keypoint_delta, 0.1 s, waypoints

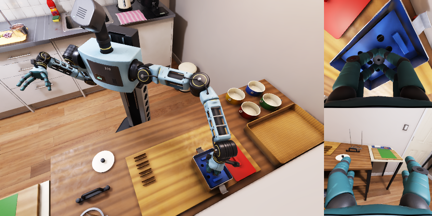R -715 614 636, 16 14 -98, -96 -19 -19, 112, tips 19 -66 131, 19 66 131, -19 66 131, -19 -66 131. L 246 808 252, 0 100 0, -31 0 -95, 0, tips 19 7 130, 19 -5 131, -19 -4 131, -19 7 131. Base. Camera 1706, 0 79 62, 100 1 0

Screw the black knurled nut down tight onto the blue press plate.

R500500500500500500500500500 L499499500491501507510501493t499493497i500515493m500513493r500487493 B500500500
